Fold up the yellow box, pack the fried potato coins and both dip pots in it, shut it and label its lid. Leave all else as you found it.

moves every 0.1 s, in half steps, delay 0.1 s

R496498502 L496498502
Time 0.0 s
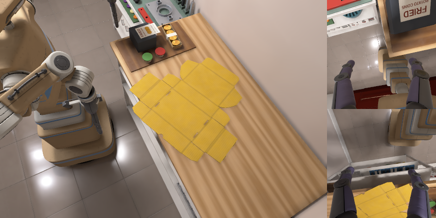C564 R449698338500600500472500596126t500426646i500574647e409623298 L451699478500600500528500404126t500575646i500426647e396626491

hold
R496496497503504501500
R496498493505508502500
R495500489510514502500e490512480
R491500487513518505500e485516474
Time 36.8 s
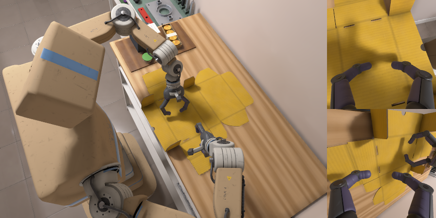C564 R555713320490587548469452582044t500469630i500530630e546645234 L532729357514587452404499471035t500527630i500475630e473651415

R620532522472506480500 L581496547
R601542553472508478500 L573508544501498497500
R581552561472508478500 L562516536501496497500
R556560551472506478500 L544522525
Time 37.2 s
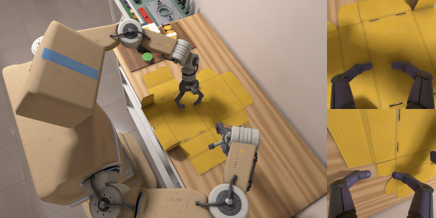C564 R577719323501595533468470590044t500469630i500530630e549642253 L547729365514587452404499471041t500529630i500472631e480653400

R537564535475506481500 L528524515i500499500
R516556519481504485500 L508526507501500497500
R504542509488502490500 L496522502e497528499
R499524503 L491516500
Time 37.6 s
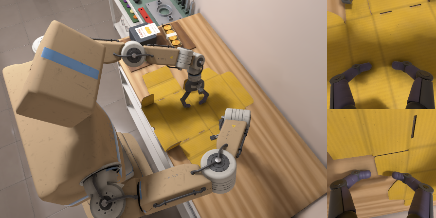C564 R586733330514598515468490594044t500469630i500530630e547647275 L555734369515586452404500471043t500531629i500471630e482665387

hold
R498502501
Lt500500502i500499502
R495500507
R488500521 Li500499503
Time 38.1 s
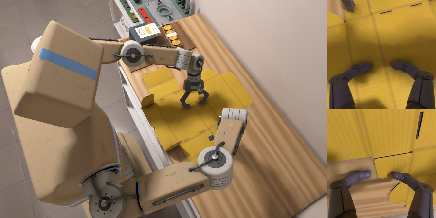C564 R586735330515598514469492595043t500470630i500530630e547649278 L555734369515587452404500471044t500530629i500470629e482665388

R483500528 Lt500500503
R485500523
R490496512505500502500 Li500498503
R492484506516498506500 Li500498503
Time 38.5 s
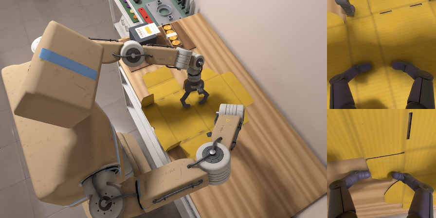C564 R585735334516598513469492595046t500468630i500530630e546649281 L555734369515587452404500471043t500530629i500471629e482665388

R491472504526496507500 Lt500500503i500498504
R490460507531494509500t500505499e517490429
R488454512534492510500e511488432 Lt500500503
R485450519534492510500t500507498e509494436 Lt500500503
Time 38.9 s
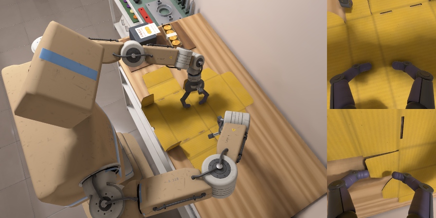C564 R584730335511596527468478592049t500465632i500530630e549648271 L555734369515587452404500471043t500531630i500471630e482665388

R481452525534492510500t500509498 Li500496503
R476456534532492511500t500511497
R469464542532492511500t500512497
R464478553531492509500
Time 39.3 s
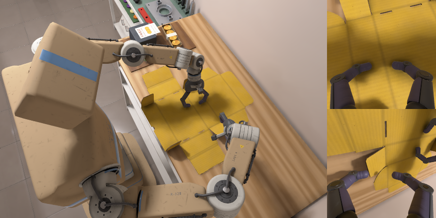C564 R583722337505589546466459584049t500464630i500530630e550647259 L555734370515587452404500470043t500531630i500471630e482665389

R460492560529494510500t500504503
R459504562525496510500t500497506 Lt500501503i500496504
R463508560524496508500t500496505
R466514552521496506500t500496503
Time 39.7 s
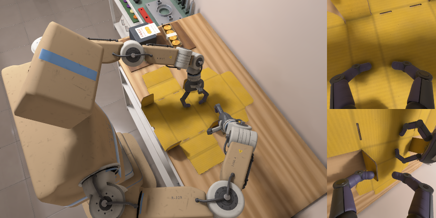C564 R575717349496577563466440572037t500476628i500530630e551652257 L555734369515587452404500470043t500530630i500471630e482665389

R470526548518496505500t500496502 Li500495504
R475538541t500496501 Lt500501503
R481538529t500496500
R489520514 Li500494504
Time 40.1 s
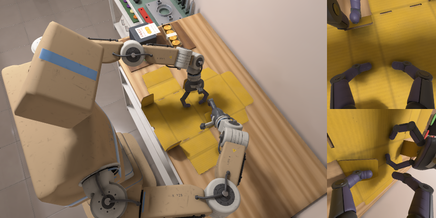C564 R569722359492570571466431564042t500472631i500530630e551660260 L555734370515587452404500470043t500530630i500471630e482665388

R494496501t500498500
R490470489t500498500
R482448467496502500500 L492510497t500502503
R467442427482504500500e500440445 L492496497
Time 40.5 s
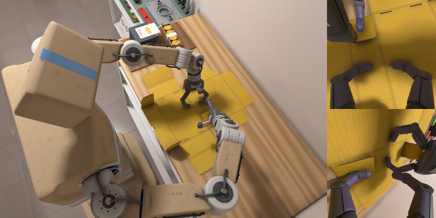C564 R568723360492570571466431564045t500469631i500530630e551661260 L555734370515587452404500470043t500530630i500471630e482665388

R461452392469504500500t500501499 L486482494i500493504
R465460366462506501500 L468472485
R481474351461506501500 L446468475t500499498i500500499
R500494351461506501500 L434474470i500504497
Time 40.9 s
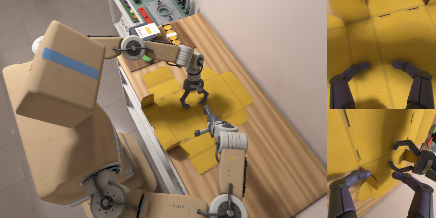C564 R562714340495581558468443576044t500469630i500530630e550648246 L553732368515586452405500470050t500532633i500465634e482658393

R522514358461504501500 L431486469i500505497
R544534376460504500500e494480492 L436500469t500500499
R553554403460506500500 L447512474i500502499
R547572437460506500500 L463524483
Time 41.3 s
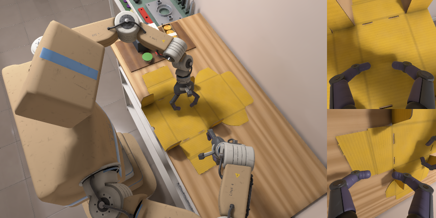C564 R566716311497593536471465589044t500469630i500530630e547643237 L541729362516587453405501470045t500530631i500469631e476652409

R532578465462506501500 L480530490
R516572483470506499500 L489532496
R504550494481504498500 L493524499
R499526498 L494516501
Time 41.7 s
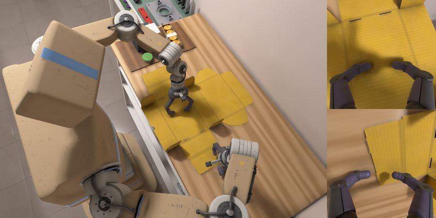C564 R574732301497599513475487596044t500469630i500530630e549646248 L536734359515586452405500470044t500531630i500470630e475656412

hold
Rt500500501
Lt500500502i500501502
R495500509
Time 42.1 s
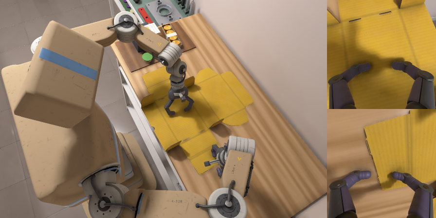C564 R574735301498600509476491597043t500470629i500530630e550647251 L536734359516586452405501470045t500531629i500469629e475656412

R485500525t500499502 Lt500500503i500501503
R481500534
R484500526
R491496513505500502500t500500502 Li500501503
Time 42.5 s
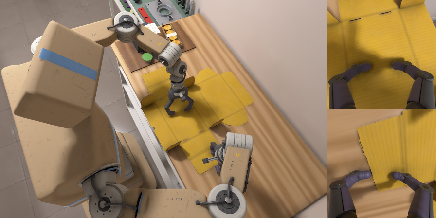C564 R572735304498600508476492597045t500469629i500530630e550647254 L536734359516586452405501470045t500531629i500469630e475656412

R494484505516500506500t500503501 Lt500500503
R495474503528500507500t500505501 L494516501i500501503
R495462503533500508500t500507499
R492456506536500509500 Lt500499503
